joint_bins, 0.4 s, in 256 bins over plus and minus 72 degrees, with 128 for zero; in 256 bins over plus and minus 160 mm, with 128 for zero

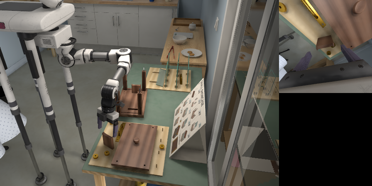R joints -9 93 93 102 83 77 24, 598 -374 126, -8 -16 -98, 90 -44 0, 98. Torso joints 649. Base. Camera 963 -1249 965, -18 82 -55, 98 20 -1

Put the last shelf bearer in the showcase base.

128 128 128 127 128 128 129 226 128 128 128 128
